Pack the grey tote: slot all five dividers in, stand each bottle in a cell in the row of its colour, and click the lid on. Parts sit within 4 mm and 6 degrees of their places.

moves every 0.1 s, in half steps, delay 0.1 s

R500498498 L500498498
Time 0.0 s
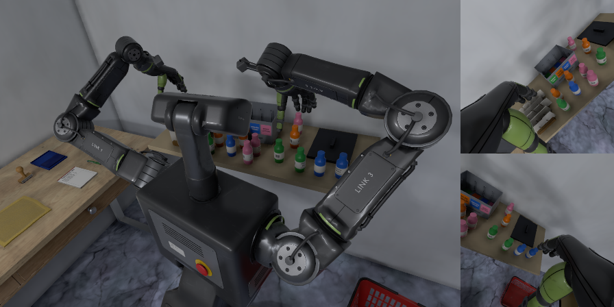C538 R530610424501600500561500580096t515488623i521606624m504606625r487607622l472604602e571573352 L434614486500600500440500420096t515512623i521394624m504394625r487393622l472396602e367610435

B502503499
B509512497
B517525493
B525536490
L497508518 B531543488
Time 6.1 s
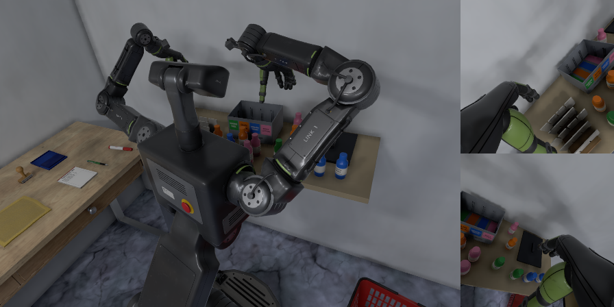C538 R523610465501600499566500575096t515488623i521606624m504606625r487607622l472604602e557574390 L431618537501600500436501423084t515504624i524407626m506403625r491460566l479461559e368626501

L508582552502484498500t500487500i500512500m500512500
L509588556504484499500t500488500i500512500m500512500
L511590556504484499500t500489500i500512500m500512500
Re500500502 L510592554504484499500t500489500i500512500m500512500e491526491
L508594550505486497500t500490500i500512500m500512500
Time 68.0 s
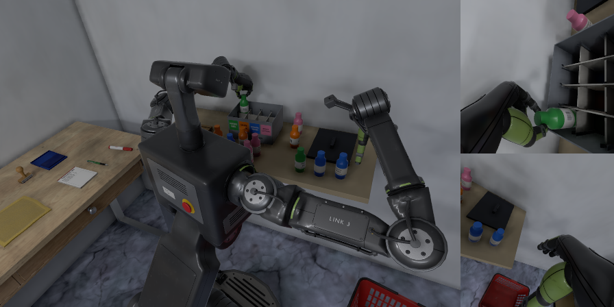C538 R582635413500600500566500575096t515488623i521606624m504606625r487607622l472604602e571624327 L496664567486592537406500465010t515470624i515435625m506455563r490457555l478458550e411645522

L499534494506500501500
L499512496
hold
hold
hold
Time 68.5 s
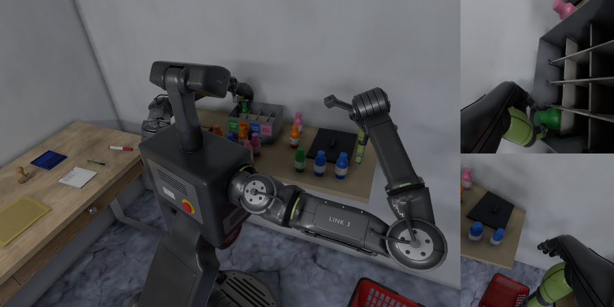C538 R582635413500600500566500575096t515488623i521606624m504606625r487607622l472604602e571624328 L496671566485591540406500465010t515470624i515435625m506455563r490457555l478458550e409646521

L498500500502500502500
L498504500
L500506500
L498506498t500488497i502512497
L498502498t500496499i501504499
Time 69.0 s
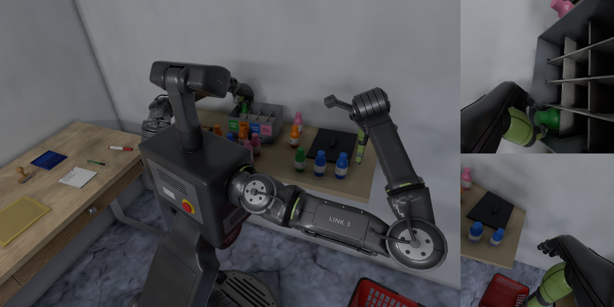C538 R582635413500600500566500575096t515488623i521606624m504606625r487607622l472604602e571624328 L496673566484590540406499465010t515470624i515435625m506455563r490457555l478458550e410646521

Lt500501500i500499500
Lt501503500i500497500
Lt500503500
hold
hold
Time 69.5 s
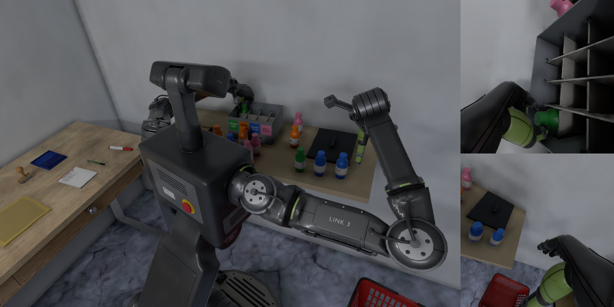C538 R582635413500600500566500575096t515488623i521606624m504606625r487607622l472604602e571624328 L496673566484590540406499465014t515473624i515432625m506455563r490457555l478458550e410646521

hold
L498496500
L498474500
L499450494t500505500i500495500m500500502r500501501l500501501
L503440470496500499500t500507500i500493500m500501506r500501502l500501503
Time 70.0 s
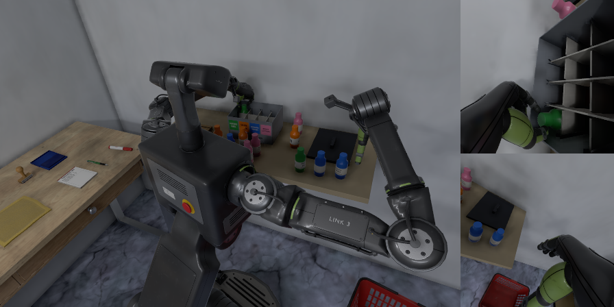C538 R582635413500600500566500575096t515488623i521606624m504606625r487607622l472604602e571624328 L496668566484590540406500465017t515475624i515431625m506455563r490457556l478458550e411645522

L505446442488500496500t500507500m500500506r500502506l501503504
L510468411483500493500m500500506r500501504l501502506
L512496388479500493500m500500506r500502506l500501503
L513510379475500492500r500501505l500500502
L513510379475500492500l500500502
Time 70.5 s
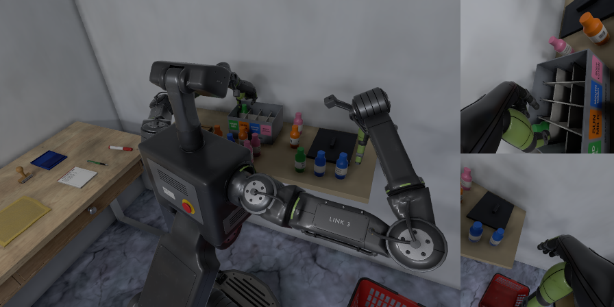C538 R582636413500600500566500575096t515488623i521606624m504606625r487607622l472604602e571624328 L499662545489595528406500465026t515482624i515425625m506456572r490460562l478461556e412643522

L515510379475500492500e514508500
L515510381475500492500r500500501
L513510383477498490500r500500501l501500502
L512512390479500493500
L508518424485500495500
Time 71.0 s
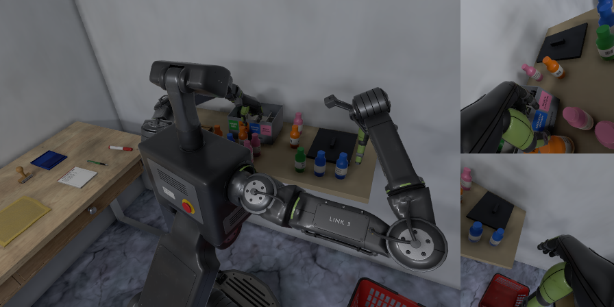C538 R582636413500600500566500575096t515488623i521606624m504606625r487607622l472604602e571624328 L505666509498600505407500464026t515482624i515425625m506456574r490460566l479461559e417648522

L505522456488500496500
L501516482
L497506493
hold
hold
L498516502t500496500i500504500
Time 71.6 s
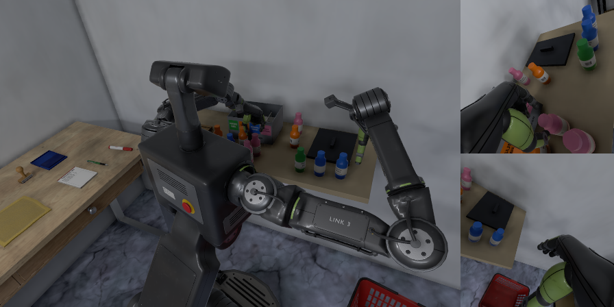C538 R582636413500600500566500575096t515488623i521606624m504606625r487607622l472604602e571624328 L506669503500600500407500464026t515482624i515425625m506456574r490460566l479461560e418650521

L500534502t500495500r500500499
L498526500i500504500r499500500
L496506499t500496500i500505500r499500500
Lt500496500i500505500r500500501
L498498500t500496500i500505500r501500500
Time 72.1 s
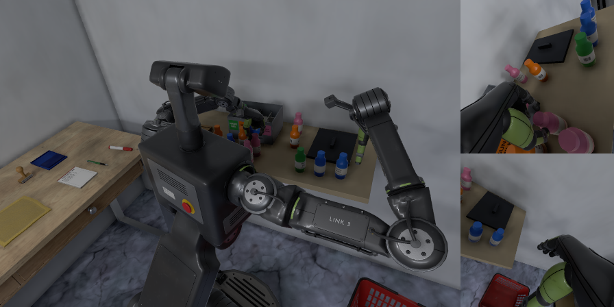C538 R582636413500600500566500575096t515488623i521606624m504606625r487607622l472604602e571624328 L506674503500600500407500464018t515476624i515431625m506456574r489460566l479461560e416653521

Lt500496500i500505500
Lt500496500i500505500
Lt500496500i500505500
Lt500497499i500504499
Lt501490497i502510497m500500498r500500498l500500498
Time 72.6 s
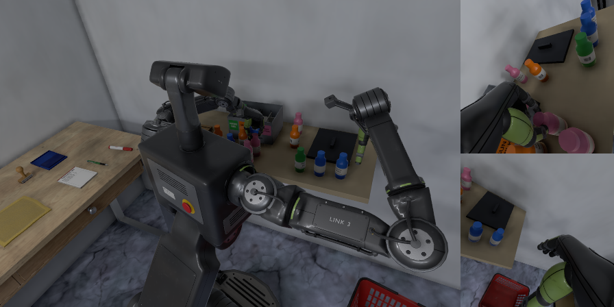C538 R582636413500600500566500575096t515488623i521606624m504606625r487607622l472604602e571624328 L506674503500600500407500464012t515472625i515435626m507456574r490460566l479461560e417653521

Lt501484495i502516494m500500497r500500497
Lt501483495i502516494m500500497l501500497
L498494500t501482495i502517495m500500497r500500497
L498472500i503516495m500500497r500500497l501499497
L498442500m500500497
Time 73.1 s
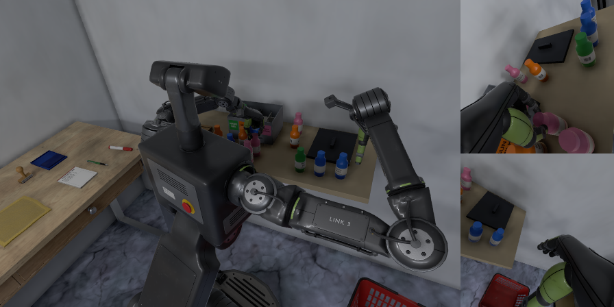C538 R582636413500600500566500575096t515488623i521606624m504606625r487607622l472604602e571624328 L506674503499600500407500464010t515471624i515437625m507456570r491460562l479461556e417653521

L498408502m500500497r500500497l500500498
L499386506t502483495i502517494m500500497l500500498
L512380526502500500500m500500497r499500497l500500498
L528394551
L544428580m500500497r500499498l500499498
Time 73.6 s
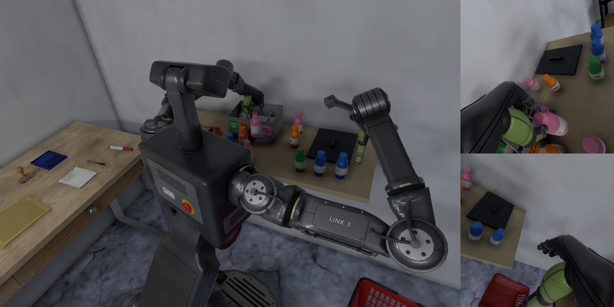C538 R582635413500600500566500575096t515488623i521606624m504606625r487607622l472604602e571624328 L508647507500600501407500464010t515471624i515437625m507456565r490460558l479460553e424641523

L555464602
L561488613e541484496
L562498615500500498500m500499499r499499499l500499499e543484495
L561500613
L556502606
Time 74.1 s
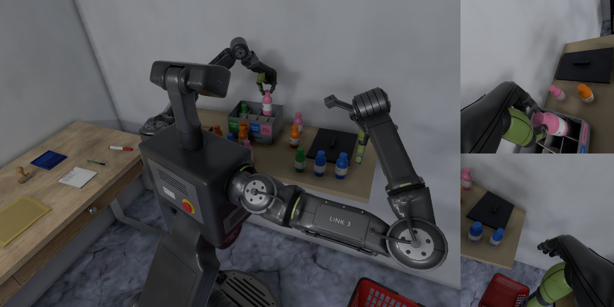C538 R582636413500600500566500575096t515488623i521606624m504606625r487607622l472604602e571624328 L524641535499600499406499465010t515471624i515437625m507455563r490459557l479459551e437634523

L544502582r500498499
L530502555
L514500529
L500498510
hold
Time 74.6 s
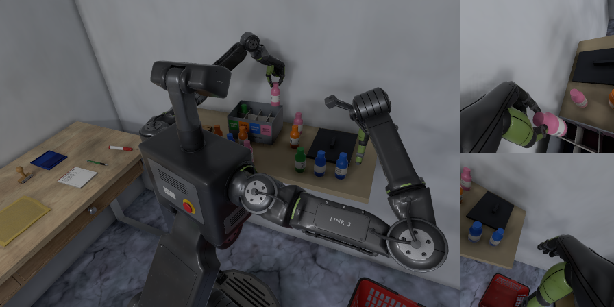C538 R582636413500600500566500575096t515488623i521606624m504606625r487607622l472604602e571624328 L533641551499600500406499465011t515471624i515437625m507455562r490457556l478458551e448629520

hold
hold
hold
L498508498
L498520498498500500500
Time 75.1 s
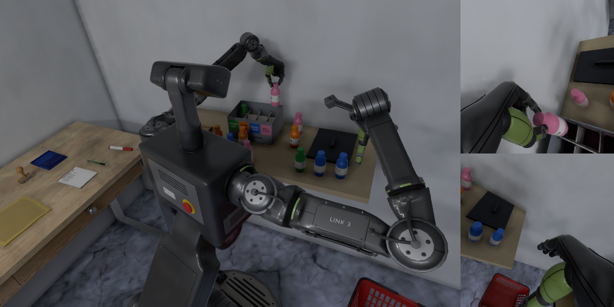C538 R582636413500600500566500575096t515488623i521606624m504606625r487607622l472604602e571624328 L533642551500600500406500465011t515471624i515437625m507455562r490457556l478458551e448629520

L498538500
L496554499498500500500
L496570499
L496578497
L494580497500500498500e479542503
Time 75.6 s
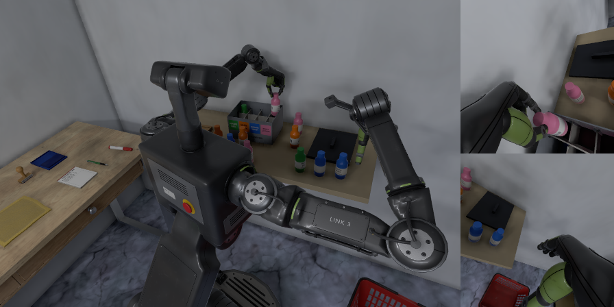C538 R582636413500600500566500575096t515488623i521606624m504606625r487607622l472604602e571624328 L533658551500600499406499465011t515471624i515437625m507455562r490457556l478458551e445640521

L494574497501500496500
L492554497501500494500
L492534497501500494500
L494514499
L496502499
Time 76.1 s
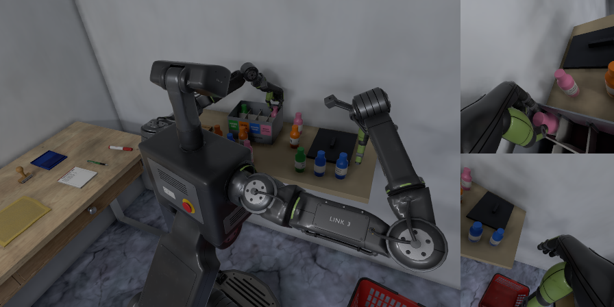C538 R582636413500600500566500575096t515488623i521606624m504606625r487607622l472604602e571624327 L532672551503600500407503465011t515471624i515437625m507455562r490457556l478458551e439648521

hold
hold
L496500499500500498500
L496504499
L496506499502500498500
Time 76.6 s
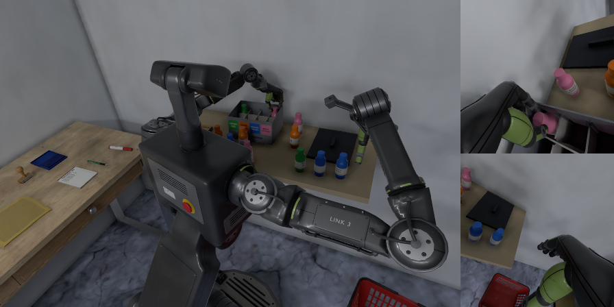C538 R582636413500600500566500575096t515488623i521606624m504606625r487607622l472604602e571624327 L532672551504600500407504464011t515471624i515437625m507455562r490457556l478458551e439648521

L496504499t501487496i502513496
L496502499t500495499i500504499
L498500500t500501500i500499500
Lt500503500i500497500
Lt500504500i500496500
hold
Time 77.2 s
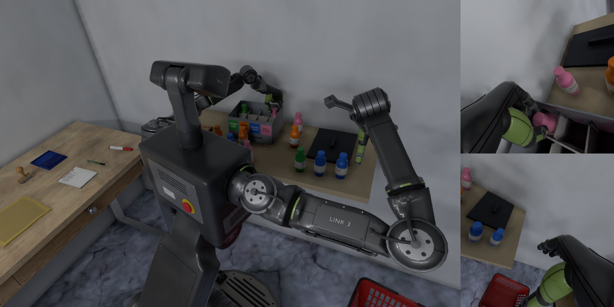C538 R582635413500600500566500575096t515488623i521606624m504606625r487607622l472604602e571624327 L531673551504600501407504465014t515474624i515435625m507455562r490457556l478458551e438649521

hold
Lt501500500i500496500
L500494498i500496500
L500472498i500495501
L497448493498502500500t500505500i500489501m500501502r500501502l500501501
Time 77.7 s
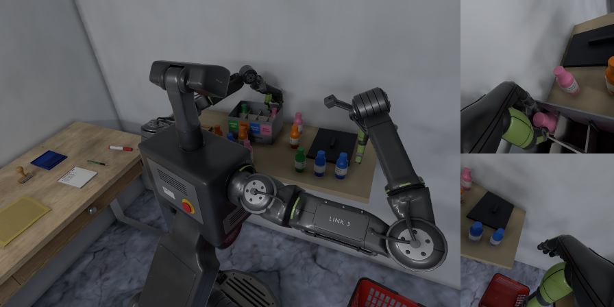C538 R582635413500600500566500575096t515488623i521606624m504606625r487607622l472604602e571624328 L531673551504600501407504464017t515476624i515434625m507455562r490457556l478458551e438648521

L480438471494504499500t500506500i500491500m500501507r500502504l500501503
L461446443488508498500i500495500m500502507l500502506
L443470416482510499500m499501507r500501506l501501505
L431498398478514498500i500501500m499500505l500500502e433520503
L427512389476516498500m500500504r500500504l501500502e427528498
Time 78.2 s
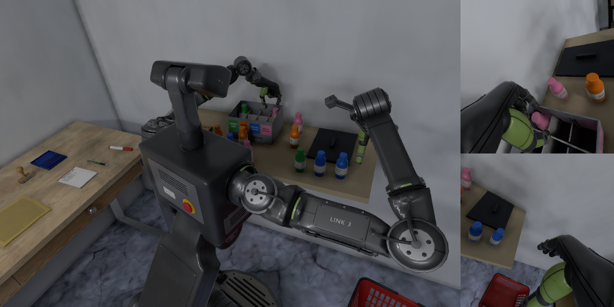C538 R582636412500600500566500575096t515488623i521606624m504606625r487607622l472604602e571624327 L525661539505600493405503469026t515481624i515424626m507457570r490459560l478461556e433646522

L429514389474514498500l500500502e428526495
L429514387474514498500r500500502
L429514387474516498500r500500502l500500502
L431512390474516498500
L435514398476514498500
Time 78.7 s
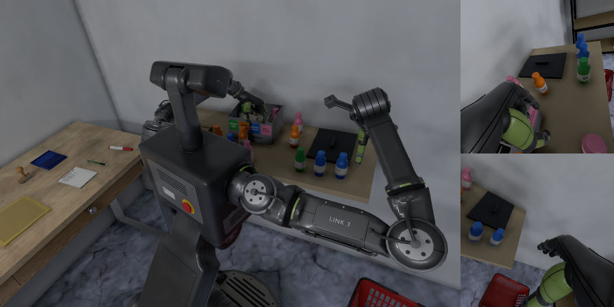C538 R582636413500600500566500575096t515488623i521606624m504606625r487607622l472604602e571624328 L507664509506596471402500482026t515482624i515425625m507457574r490459565l478460558e413653520

L453520426482510499500
L470524457488506500500
L487516480
L495506493498502500500
hold
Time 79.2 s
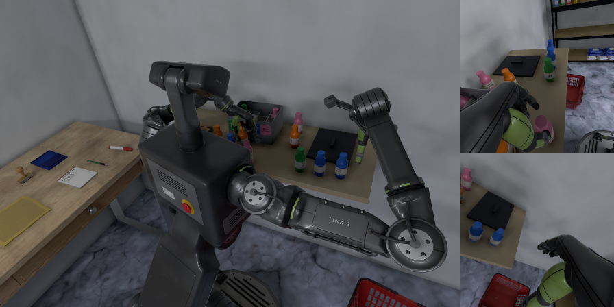C538 R582635413500600500566500575096t515488623i521606624m504606625r487607622l472604602e571624328 L497669491504591458401500489026t515482624i515425625m507457574r490459566l478461559e402656517

hold
L500508500
L500520500t500496500i500504500
L500524500t500495499i500505499
L500520500t500496500i500504500
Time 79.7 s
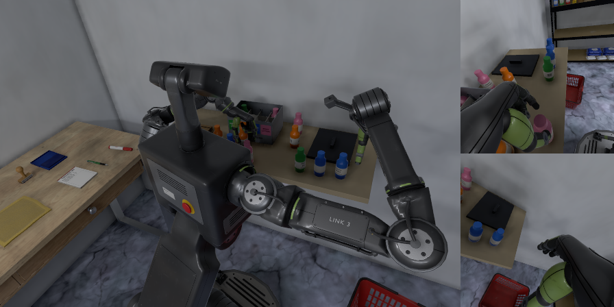C538 R582636413500600500566500575096t515488623i521606624m504606625r487607622l472604602e571624328 L497671491504591458401500490025t516481624i515425625m507457574r490459566l478461559e401657516

L500512500t500496500i500505500
hold
Lt500497500i500505500
Lt499496500i500505500
Li500505500
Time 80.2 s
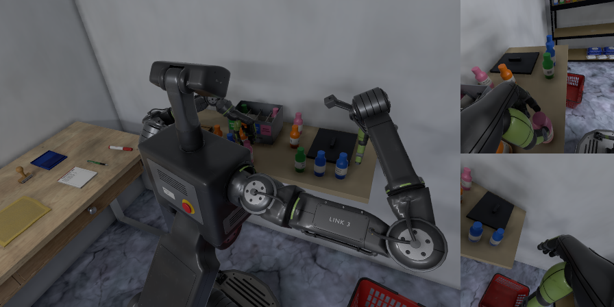C538 R582636413500600500566500575096t515488623i521606624m504606625r487607622l472604602e571624328 L497675492504591458401500490015t516475624i515433625m507457574r490459566l478461559e401659516

Lt499496500i500505500
Lt500498499i500503499
Lt501492498i501508497m500500499r500500498l501500499
Lt501485496i502514495m500500497r500500497l501500497
L498494498t502483495i503516495
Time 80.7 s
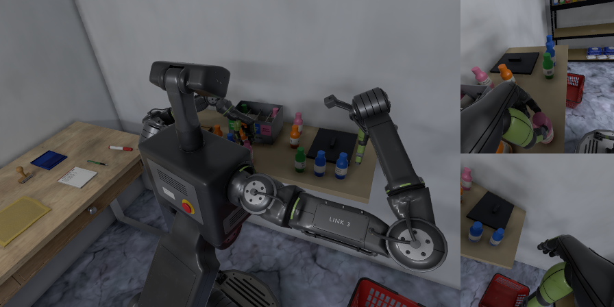C538 R582636413500600500566500575096t515488623i521606624m504606625r487607622l472604602e571624328 L497675492504591458401500490012t515473624i515436625m507457574r490459566l478461559e401659516

L498472500t502483495m500500497r500500497
L500446502m500500497r500500497l500500498
L504416511500498500500m500500497l500500498
L515394523500496500500m500500497r500500497l501499498
L531396547502490500500m500500497l501499498
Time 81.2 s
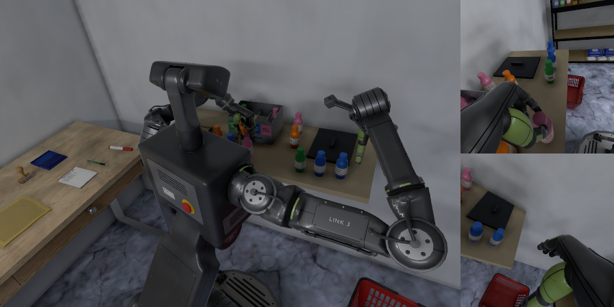C538 R582635413500600500566500575096t515488623i521606624m504606625r487607622l472604602e571624328 L498661493505591458401500489010t515471624i516437625m507457568r490459561l479460555e407653519

L547414570500484500500m500500497r500499497l500499498
L559438588500482500500
L563456597500480500500m500499498r500499498l500500498
L563464597500478498500
L558472590502480498500m500499498r499499498l500499499e554468503
